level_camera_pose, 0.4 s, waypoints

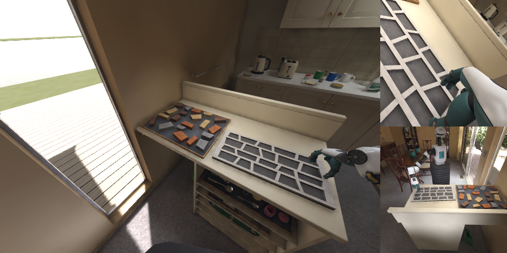R 567 494 330, 0 100 0, 9 0 100, 67, tips 15 6 124, 24 88 126, 6 88 125, -10 40 66, -22 39 60. Base. Head 9 36. Camera 1462, -1 61 79, 100 1 0
R642623333500600500509500600067t500500500i500500500m500500500r500500500l500500500 B500500500 E500500

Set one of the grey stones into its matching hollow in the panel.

Rr500500501 B524510643
